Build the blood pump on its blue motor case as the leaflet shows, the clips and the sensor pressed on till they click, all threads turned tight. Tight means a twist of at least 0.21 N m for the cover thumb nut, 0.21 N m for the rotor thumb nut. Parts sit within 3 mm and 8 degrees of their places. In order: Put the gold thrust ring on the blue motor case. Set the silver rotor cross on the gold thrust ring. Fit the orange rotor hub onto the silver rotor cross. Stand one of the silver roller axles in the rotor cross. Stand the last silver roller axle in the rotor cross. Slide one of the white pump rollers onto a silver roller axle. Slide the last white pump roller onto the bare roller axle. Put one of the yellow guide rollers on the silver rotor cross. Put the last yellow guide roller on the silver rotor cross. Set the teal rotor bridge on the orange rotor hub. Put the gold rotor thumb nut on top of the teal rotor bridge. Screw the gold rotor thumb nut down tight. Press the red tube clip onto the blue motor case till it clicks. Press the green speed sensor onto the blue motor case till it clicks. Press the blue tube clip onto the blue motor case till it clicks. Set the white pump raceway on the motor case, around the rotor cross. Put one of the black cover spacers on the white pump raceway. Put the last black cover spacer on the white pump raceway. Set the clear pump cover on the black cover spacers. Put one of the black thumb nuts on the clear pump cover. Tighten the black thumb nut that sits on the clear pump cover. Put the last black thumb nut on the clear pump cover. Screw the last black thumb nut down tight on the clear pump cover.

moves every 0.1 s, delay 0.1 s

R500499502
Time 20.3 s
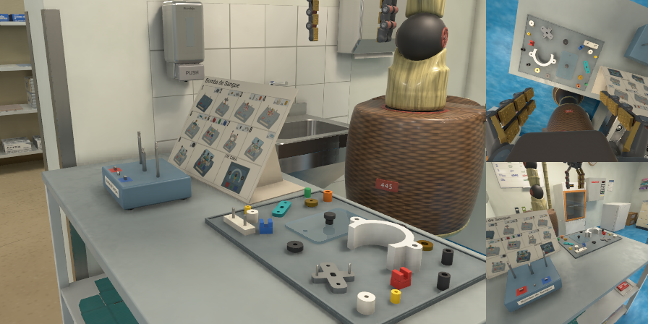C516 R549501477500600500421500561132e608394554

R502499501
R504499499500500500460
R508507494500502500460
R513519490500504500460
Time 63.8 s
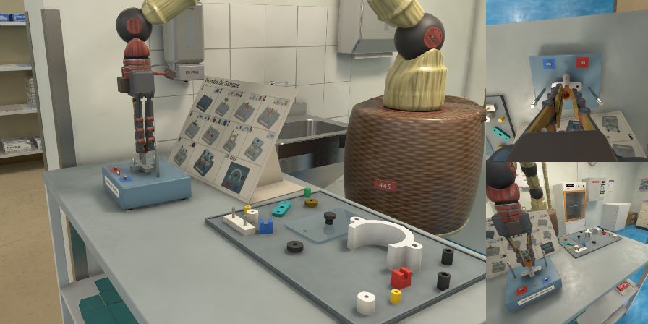C516 R436563527500600500450500586018e528446548

R502502501
hold
R501499500
hold
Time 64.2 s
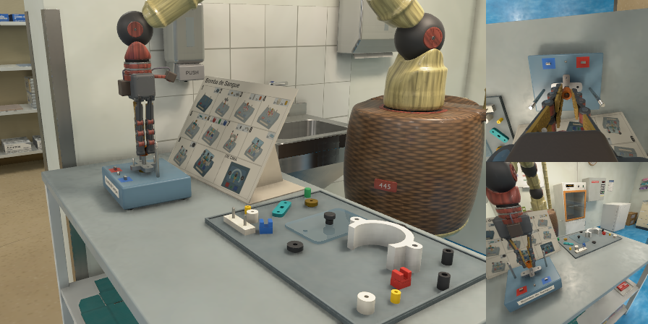C516 R437564527500600500450500586018e528447548

hold
R502503500
R502508500
R502512500
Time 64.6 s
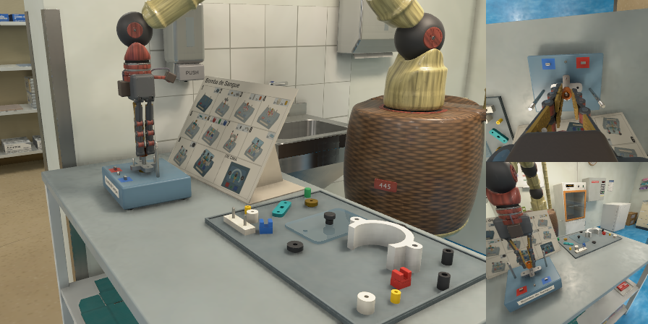C516 R436565527500600500450500586018e528447548

R501511500
R502508501
R502504501
hold
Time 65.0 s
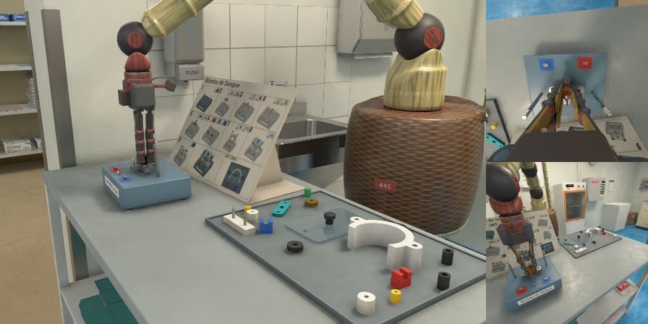C516 R436570527500600500450500586018e527450547

hold
R502499500500500500515
hold
hold
hold
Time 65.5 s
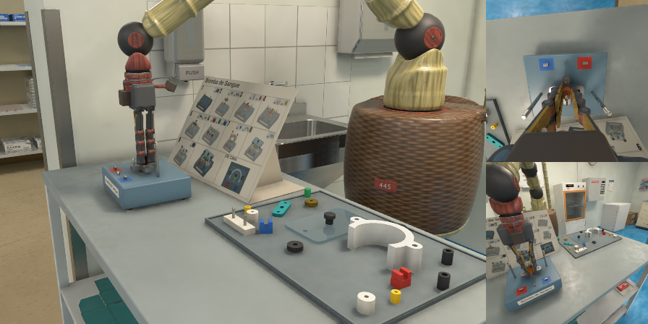C516 R436570527500600500450500586018e527450547

hold
hold
hold
hold
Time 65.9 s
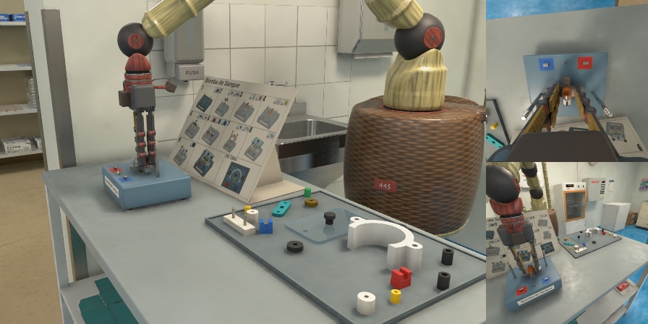C516 R436571527500600500450500586033e526450547

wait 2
R501492500
R501483500
R501468500
R503458500
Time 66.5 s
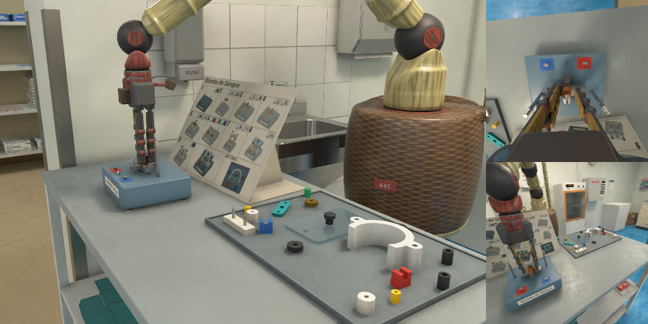C516 R436568527500600500450500586033e527449548

R503453499
R505456497500502500487
R512467491500507500500
R520478483500512500500
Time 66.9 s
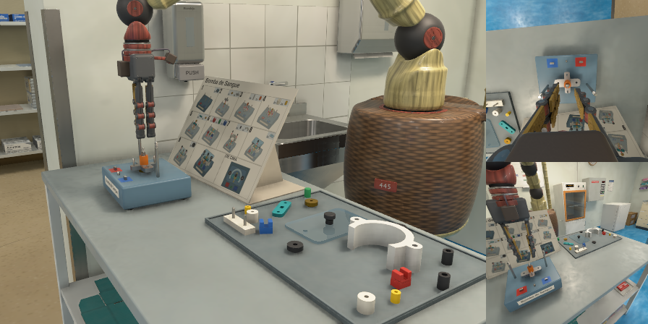C516 R437551526500600500451500587033e532440548

R528491475500516499500
R533500470500518499500
R534510470500519499500
R534513470500520500500
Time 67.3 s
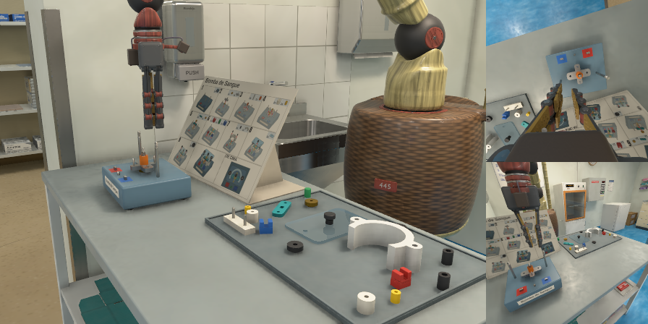C516 R447547517500600500470500595020e539433545

R533516471500520500500
R533515472500520500500
R533517472499520500500
R533516471499520500500
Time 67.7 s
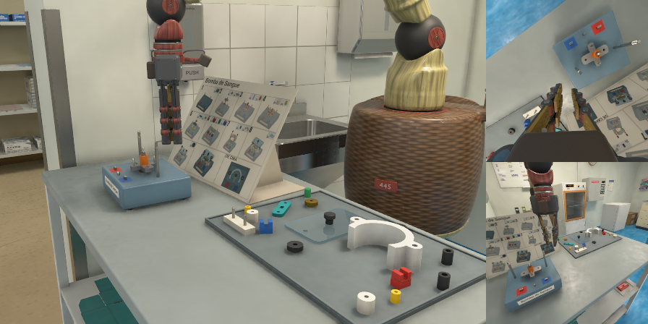C516 R460554505500600501497499600020e544431539

R534517471499520500500
R533516471500519500500
R533517471500519500500
R532518471499520499500
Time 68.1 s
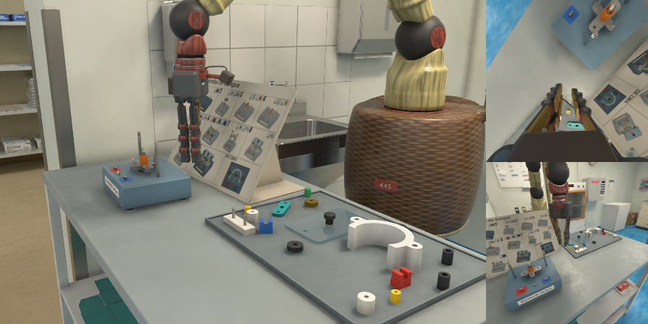C516 R473561493499600501525500597020e549430532

R532518472499520500500
R531518474499519500500
R528516477500515500500
R523515481500511500500
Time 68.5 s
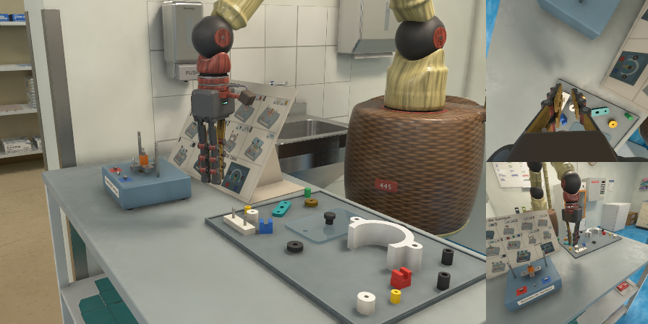C516 R485569481499600500551500586020e553432525

R516512487499506500500
R509509493499503500500
R504505498
R502503500
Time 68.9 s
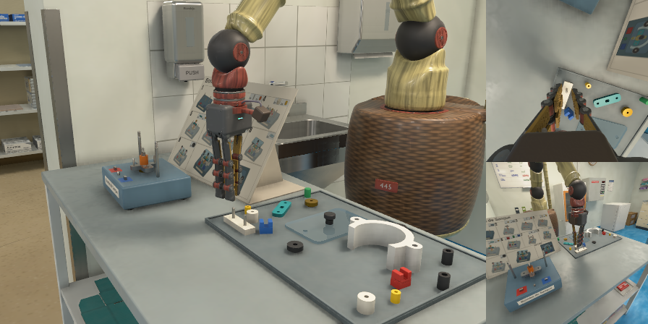C516 R492575475500600500560500580020e555434521

hold
hold
hold
hold
hold
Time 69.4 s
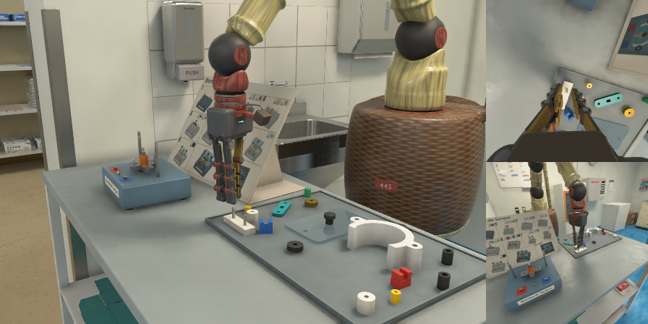C516 R492576475500600500560500580020e554435521

R500498500
hold
hold
R501498501
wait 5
R501503501
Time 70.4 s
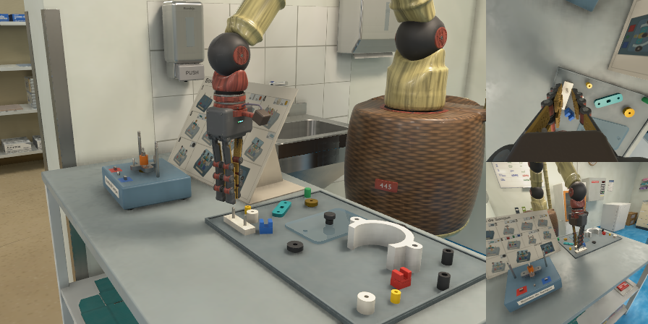C516 R492576475500600500560500580020e554435521

R501507501
R501513501
R501514500
R502514501
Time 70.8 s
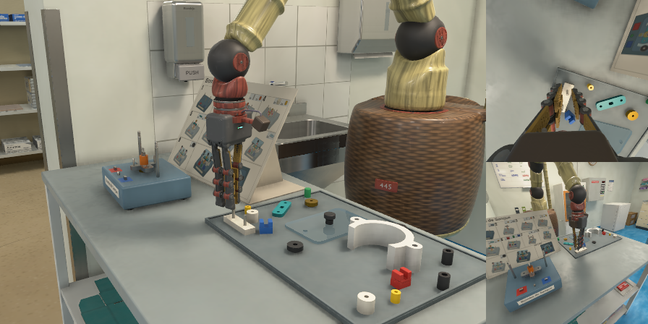C516 R492580475500600500560500580020e553437520

R502509501
R501504501
R501502500
hold
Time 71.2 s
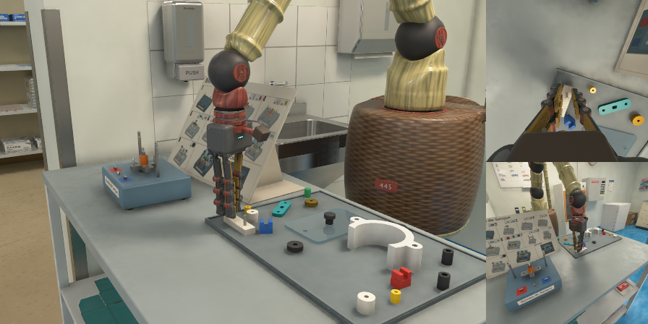C516 R492584475500600500560500580020e552439519

hold
hold
R501498501500500500480
hold
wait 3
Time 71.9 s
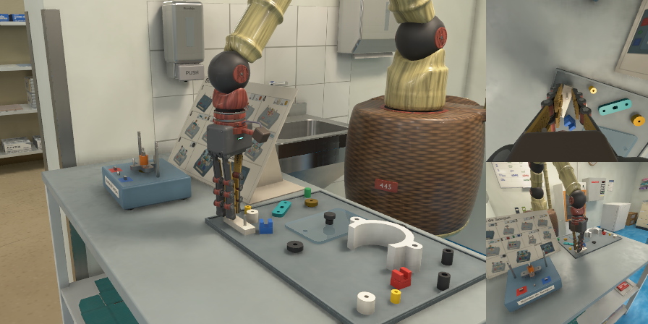C516 R492585475500600500560500580020e551440519

hold
hold
hold
hold
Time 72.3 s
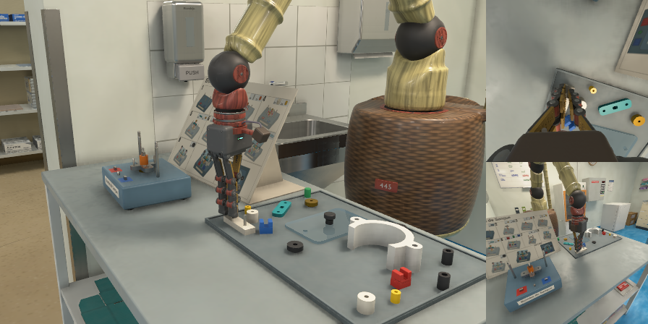C516 R492585475500600500560500580005e551440519

hold
hold
hold
R501494500
R501489500
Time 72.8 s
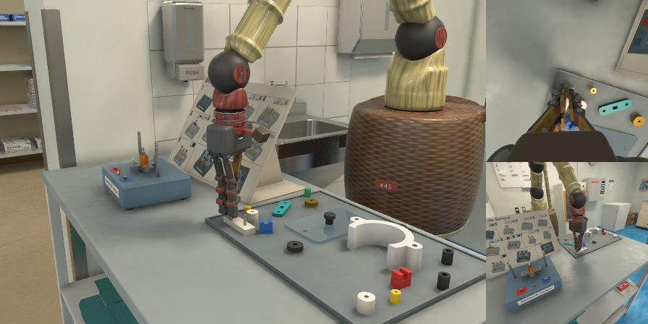C516 R492585475500600500560500580004e551440519

R501481501
R501475501
R501462500
R501452501
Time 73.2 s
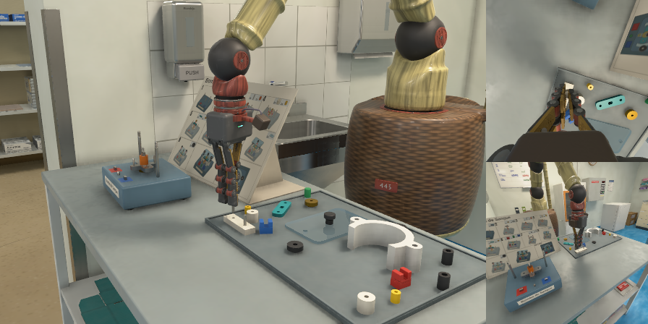C516 R492577475500600500560500580004e553436520

R496447504500501500500
R491452510500503500500
R481460520500507499500
R471468530500511499500
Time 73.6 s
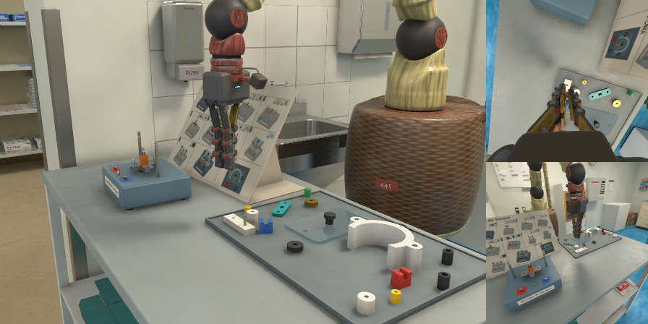C516 R490558478499600499562501578004e559426526

R463476538500513499500
R460484541501513500500
R459489542501513500500
R459492542501513501500
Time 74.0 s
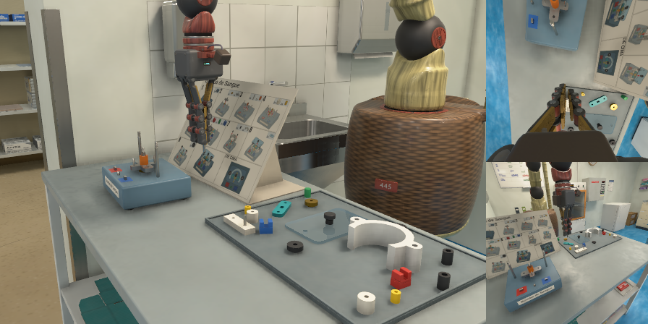C516 R474549492500600499575500566004e555424534

R459493542500513501500
R460493542500513501500
R460493543501512501500
R460494542501512501500
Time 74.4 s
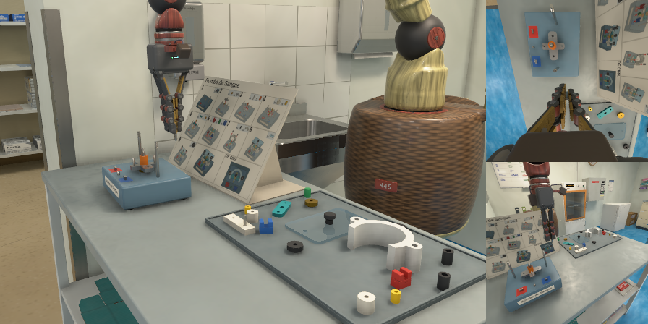C516 R457547510501600499586500551004e546428541

R460497542501513501500
R460501541500513501500
R464508537500512501500
R470516531500510501500
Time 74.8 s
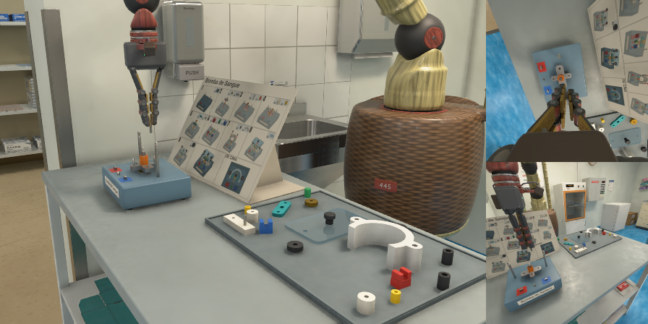C516 R440547527501600499594500535004e536435548

R482525521501507501500
R491527512
R498523504500501501500
R501515500
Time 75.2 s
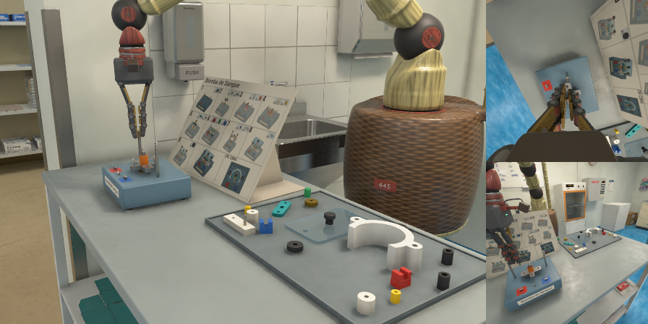C516 R432557535500600500596500527004e528445552

R502508500
R502504500
hold
R502499500
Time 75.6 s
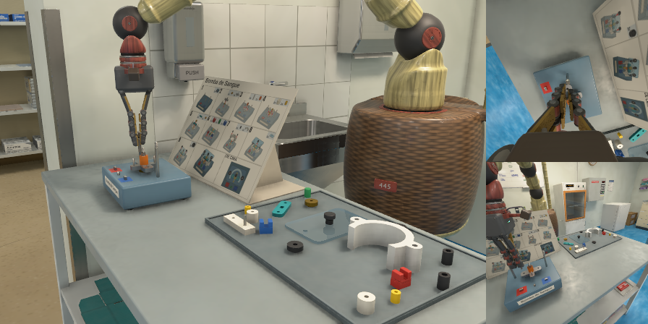C516 R432561535500600499596500526004e527447552

hold
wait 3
R503498500
hold
hold
